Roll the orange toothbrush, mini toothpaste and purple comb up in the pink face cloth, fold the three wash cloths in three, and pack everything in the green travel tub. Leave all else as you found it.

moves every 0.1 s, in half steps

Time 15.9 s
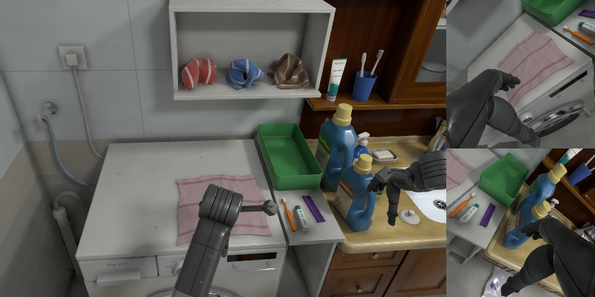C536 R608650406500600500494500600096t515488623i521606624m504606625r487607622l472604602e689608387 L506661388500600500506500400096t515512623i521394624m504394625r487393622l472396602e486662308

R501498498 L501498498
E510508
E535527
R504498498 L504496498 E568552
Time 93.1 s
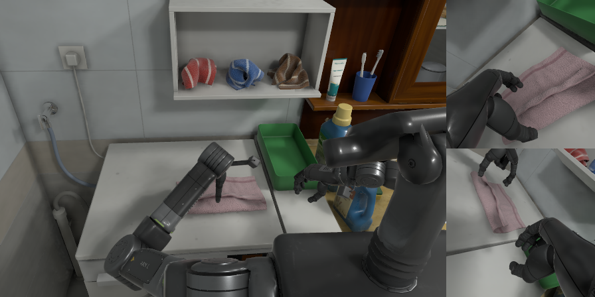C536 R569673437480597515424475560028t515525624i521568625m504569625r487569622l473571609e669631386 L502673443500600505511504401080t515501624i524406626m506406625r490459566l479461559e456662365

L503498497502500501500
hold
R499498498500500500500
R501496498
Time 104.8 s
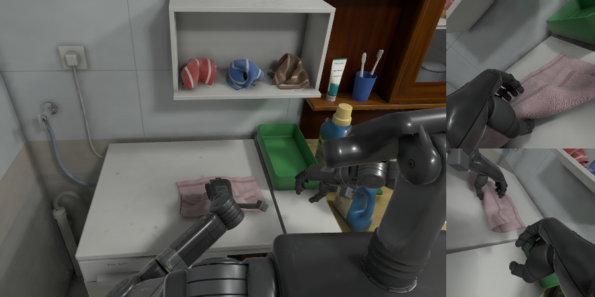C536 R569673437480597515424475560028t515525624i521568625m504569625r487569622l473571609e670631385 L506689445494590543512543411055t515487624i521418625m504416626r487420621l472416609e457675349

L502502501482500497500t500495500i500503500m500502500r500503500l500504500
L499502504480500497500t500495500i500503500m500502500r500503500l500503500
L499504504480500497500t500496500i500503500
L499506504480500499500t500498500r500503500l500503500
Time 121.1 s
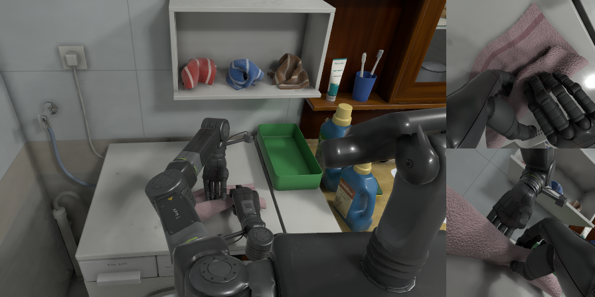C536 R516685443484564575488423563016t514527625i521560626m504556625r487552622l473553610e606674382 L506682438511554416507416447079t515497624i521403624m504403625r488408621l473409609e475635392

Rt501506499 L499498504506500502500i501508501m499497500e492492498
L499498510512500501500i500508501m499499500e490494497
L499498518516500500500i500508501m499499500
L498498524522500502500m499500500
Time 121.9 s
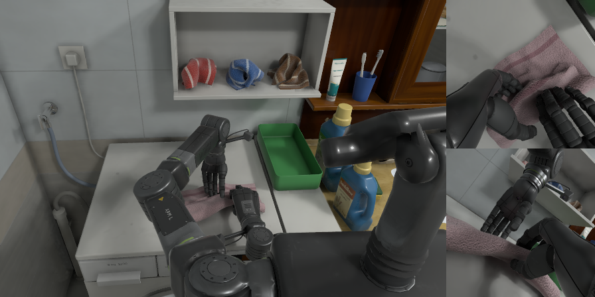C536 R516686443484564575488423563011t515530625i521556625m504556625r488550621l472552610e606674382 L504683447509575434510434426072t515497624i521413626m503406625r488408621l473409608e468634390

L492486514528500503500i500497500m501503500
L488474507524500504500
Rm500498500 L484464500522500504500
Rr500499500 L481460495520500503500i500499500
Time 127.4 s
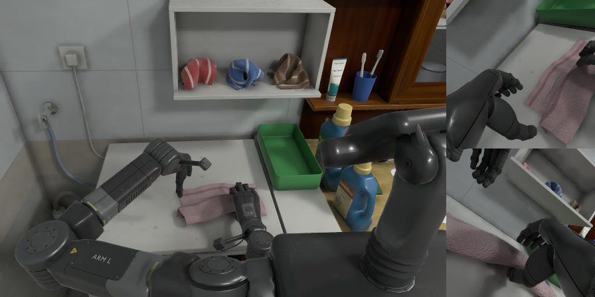C536 R516685439484564575487423563051t515514624i521579626m504580625r488580622l473582609e607675381 L477666439502600510486510401073t515497624i521410626m504409625r488408621l473408608e428630346

R509478471
R509474473494496498500
R510470478488492497500
R512464485483490495500
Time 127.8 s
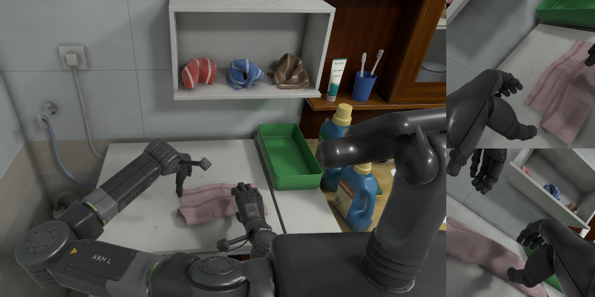C536 R518681434483567572485426565051t515514624i521579626m504580625r488580622l473582609e609675382 L477666439502600510486510401073t515497624i521410626m504409625r488408621l473408608e428630346

R512462487481488495500
R509466490485490496500
R506476491488492497500
R503484495492496498500
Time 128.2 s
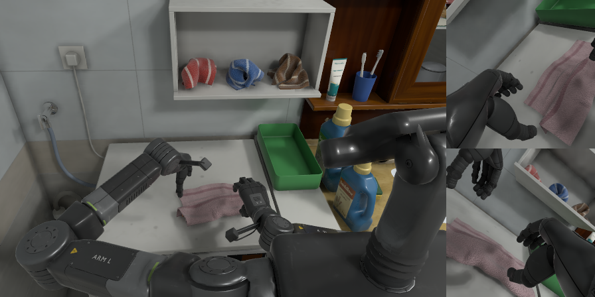C536 R519675431480576563478434572051t515514624i521579626m504580625r488580622l473582609e612672385 L477666439502600510486510401073t515497624i521410626m504409625r488408621l473408608e428630346

hold
hold
hold
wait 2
R502500499
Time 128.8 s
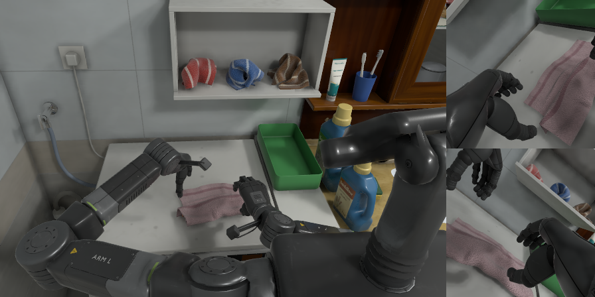C536 R519674431480577561477436573051t515514624i521579626m504580625r488580622l473582609e612672385 L477666439502600510486510401073t515497624i521410626m504409625r488408621l473408608e428630346

hold
hold
hold
R504496501498496499500t500507501i500494500m500495501r500494500l500494500
R505496505496494499500t500512501i500488500m500489501r500489500l500489500e509488513
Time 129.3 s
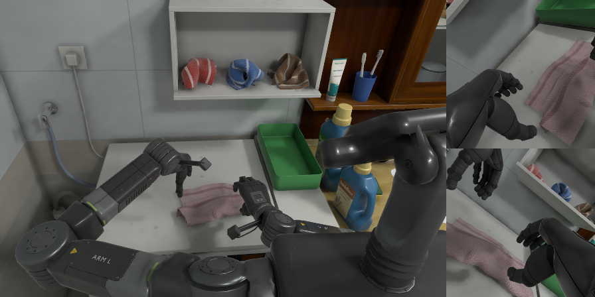C536 R519674432480577560475436573045t515516624i521576626m504578625r488577622l473579609e613672385 L477666439502600510486510401073t515497624i521410626m504409625r488408621l473408608e428630346

R505494514493488496500t500513500i500487499m500488500r500488500l500488500
R505494522489484493500t500512500i500491500m500487500r500488500l500488500
R505490528486480490500t500504500i500494500m500494500r500495500l500495500
R505488530484476490500t500503500i500496500m500495500r500496500l500496500
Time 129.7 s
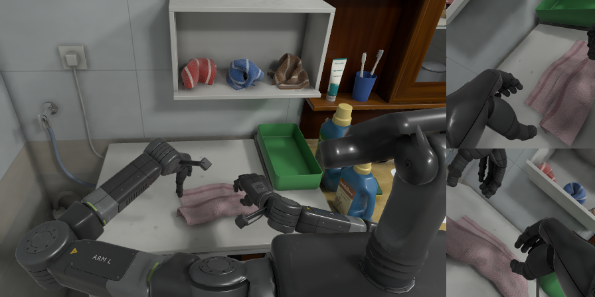C536 R520673436478583551463445574021t515528625i521564626m504564626r488565622l472566609e617667390 L477666439502600510486510401073t515497624i521410626m504409625r488408621l473408608e428630346

R504488532484474492500i500498499m500499499
R506490533482476491500t500507498i499496499m500497499
R506488533482476489500t500501500i499500500m500499500
R507488531482474489500t500504499i500498500m500498500
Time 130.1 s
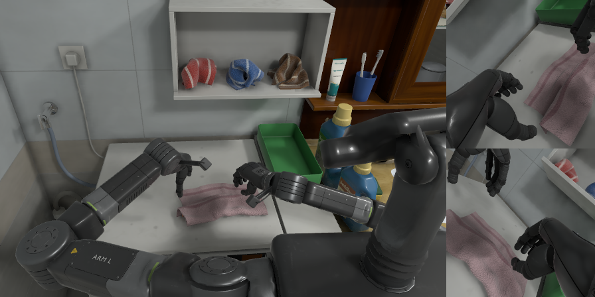C536 R520672443477591535445458572015t515532624i520562625m504562625r488563622l472565609e621658396 L477666439502600510486510401073t515497624i521410626m504409625r488408621l473408608e428630346

R505490530484474490500t501506498i500496499m500498499
R502492532484476490500t500500501i500501500m500501500e506444526
R500498533484476490500t500498501m500501500
R498502532485474488500i500503501
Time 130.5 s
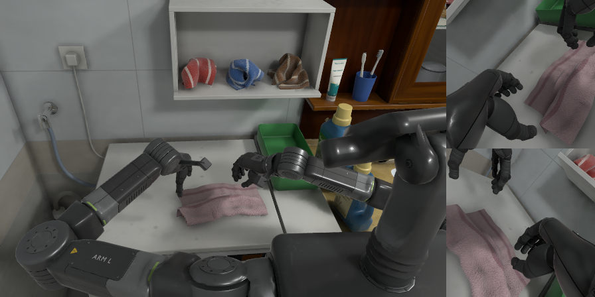C536 R520672450479596520430471565014t515533624i521562625m504562625r488563622l472565609e623646401 L477666439502600510486510401073t515497624i521410626m504409625r488408621l473408608e428630346

R494510531487474486500
R490512530489474485500
R488516530491474485500
R488516532491472485500
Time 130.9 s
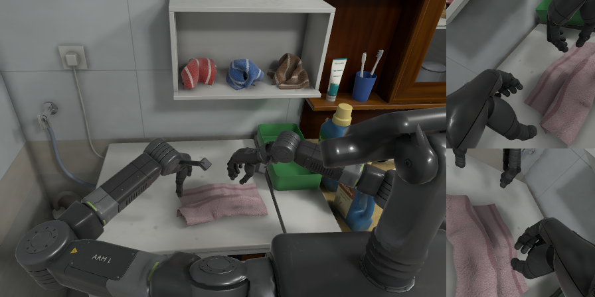C536 R518675457488599510416484552015t515532624i521562625m504562625r488563622l472565609e616639404 L477666439502600510486510401073t515497624i521410626m504409625r488408621l473408608e428630346

R488518532491472485500
R488516530491474485500e425470501
R489516526493476488500e422464498
R492512523495480488500e421464492
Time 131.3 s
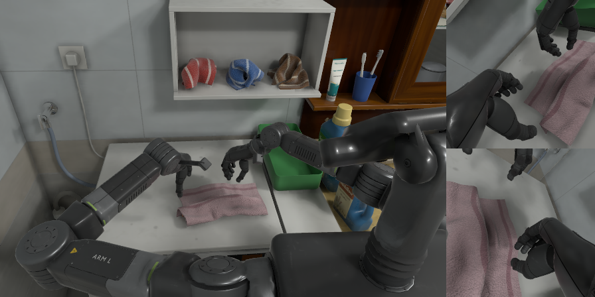C536 R515679463496600501407496536015t515532624i521562625m504562625r488563622l472565609e601633404 L477666439502600510486510401073t515497624i521410626m504409625r488408621l473408608e428630346

R495508517496486493500e433470487
R499504510499492496500
R503500505501496498500
R502498499
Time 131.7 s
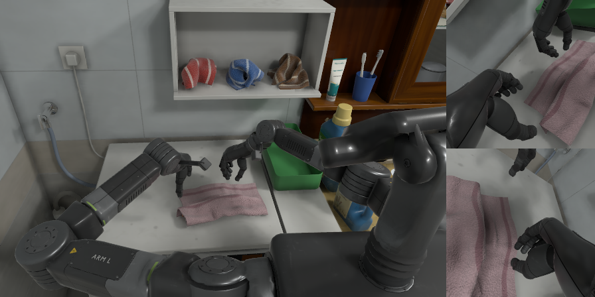C536 R515680465500600500405500530015t515532624i521562625m504562625r488563622l472565609e591629402 L477666439502600510486510401073t515497624i521410626m504409625r488408621l473408608e428630346

hold
hold
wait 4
R503496497
hold
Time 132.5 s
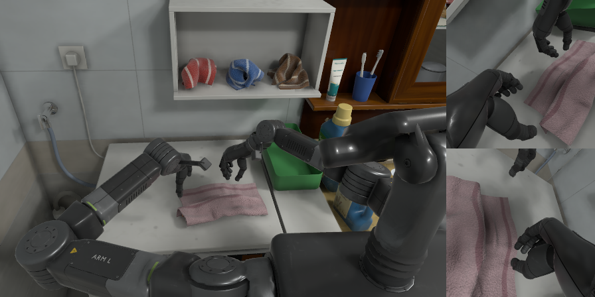C536 R514680465500600500405500530015t515532624i521562625m504562625r488563622l472565609e591629402 L477666439502600510486510401073t515497624i521410626m504409625r488408621l473408608e428630346

hold
R503498497 L507498498500498500500t500503500i500497500m500497500r500497500l500496499
R503500497 L515502500500496500500t500509500i500491500m500492500r500492500l500493497
R505504497 L527506501498494501500t500514499i500487499m500486500r500490500l500492496
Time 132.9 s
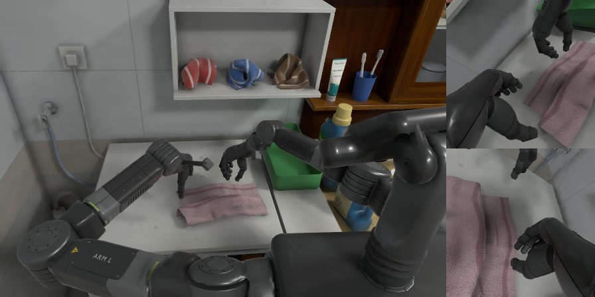C536 R515681465500600500405500530015t515532624i521562625m504562625r488563622l472565609e591629402 L478666439502600509488509401084t515502625i521403626m504404625r488403621l473404606e429631347

R504506499e496494499 L537508501496490501500t500512499i500489499m500488500r500488500l499490495
R504508499 L543510501496488501500i500493499m500492500
R504508499 L548512500496486501500
R503510497 L549514500496486501500
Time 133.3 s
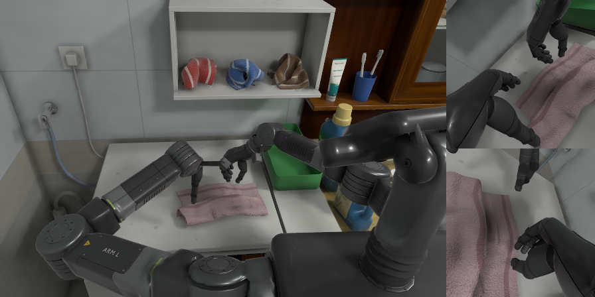C536 R515683465500600500405500530015t515532624i521562625m504562625r488563622l472565609e591629402 L487669440501600506497506400096t515512623i521395624m504394625r488394621l472396602e433634354

R504510499 L549512502496486501500t500501500
R504508499 L549512502494486500500
R502508499 L549514502494484498500
R503510497 L549514502496484501500
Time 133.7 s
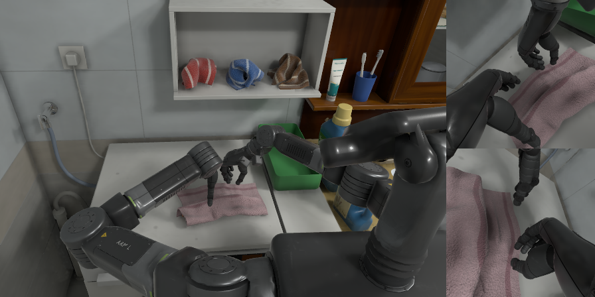C536 R515685465500600500405500530015t515532624i521562625m504562625r488563622l472565609e590630402 L497673441501600502508502400096t515513623i521394624m504394625r488394621l472395602e439638363

R503510497 L548514500496486501500e533510540
R504510499 L548514500494488500500
R502510499 L545518501494488500500
R503508497 L539526500498492499500
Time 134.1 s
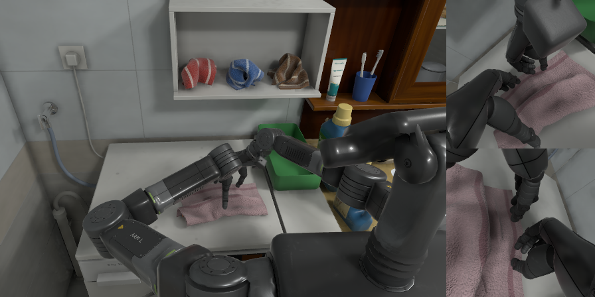C536 R515688465500600500405500530015t515532624i521562625m504562625r488563622l472565609e589631401 L506677441500600498517498402096t515512623i521394624m504394625r488394621l472395602e447641371

R503508497 L532534498
R504510499 L526538496
R503510497 L520540495
R503508497 L513540497
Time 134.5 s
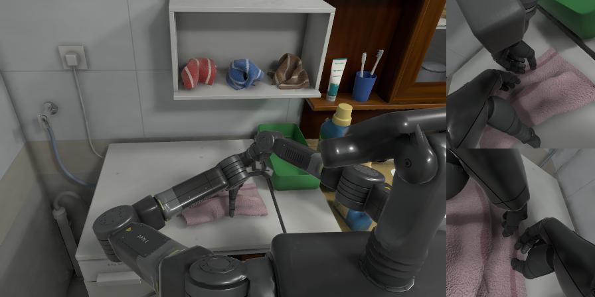C536 R516691465500600500405500530015t515532624i521562625m504562625r488563622l472565609e588632401 L511685441501600498518498402096t515512623i521394624m504394625r488394621l472395602e450645372

R503506497 L507536498
R501504496 L503526497
R501502496 L501516496
hold
